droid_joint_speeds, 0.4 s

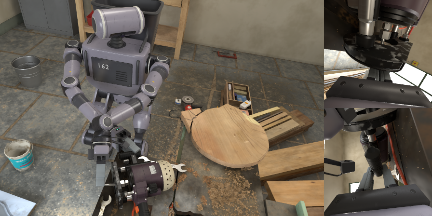R joints 82 -17 -91 39 -106 -5 99, 617 254 60, 55 84 1, 1 0 -100, 29. L joints 91 0 -71 27 -148 58 147, 780 172 69, 81 23 -54, 48 26 84, 6. Torso joints 205. Camera 1212 387 830, -75 -7 -65, -17 98 10

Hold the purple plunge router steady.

[0.00, 0.00, 0.00, 0.00, 0.00, 0.00, 0.00, 1.00, 0.00, 0.03, 0.01, 0.03, 0.01, 0.01, -0.01, 1.00, 0.000]
